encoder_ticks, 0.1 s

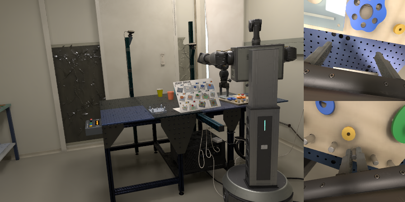R joints 83 17 -112 103 -67 -12 116, 456 -130 32, 1 0 -100, 85 -53 0, 11. L joints 91 20 -113 98 -67 -3 -80, 505 157 83, 0 -1 -100, -93 -37 0, 102. Torso joints 782. Base. Camera -1976 652 574, 97 10 -20, 8 -99 -7
2993,2244,770,3214,1285,1911,3370,11,3080,2277,764,3168,1284,2017,1133,102,782,0,0,2048

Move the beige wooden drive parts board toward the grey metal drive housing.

2994,2246,770,3218,1284,1911,3371,26,3080,2276,764,3169,1284,2017,1133,102,782,0,0,2048
